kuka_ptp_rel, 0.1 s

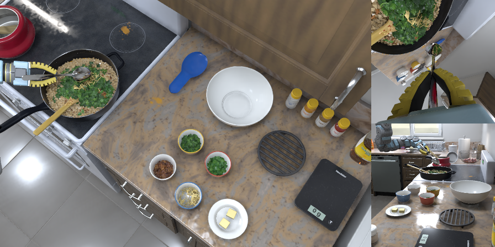R joints -136 1 -30 29 53 28 -83, 11 360 223, 74 56 -38, -39 81 44, 2. Torso joints 536. Base. Camera 737 8 1375, -20 33 -92, 87 48 -1

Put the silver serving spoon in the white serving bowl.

PTP_REL {A1 0.25, A2 0.04, A3 -0.45, A4 0.21, A5 -0.35, A6 -0.07, A7 7.78}
GRIP(0.0)
SET_torso({t1 -0.8})
